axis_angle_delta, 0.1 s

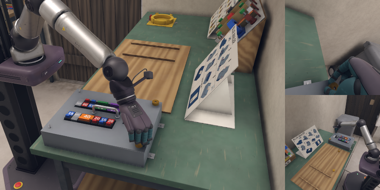R 686 -338 86, 0 1 -100, 77 -64 0, 1, tips 19 36 123, 17 59 125, 7 45 70, -10 41 62, -22 41 56. Base. Camera 843 -920 672, -21 80 -56, 96 26 1

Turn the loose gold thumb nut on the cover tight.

position: -0.4 -0.5 0.1; rotation: -0.40 0.48 -0.78 0.6; gripper: 0.0; thumb: -0.2 -0.3 0.0; index: -0.1 0.1 0.0; middle: 0.0 0.0 0.0; ring: 0.0 0.0 0.0; little: 0.0 0.0 0.0
base: 0.0 0.0 0.0
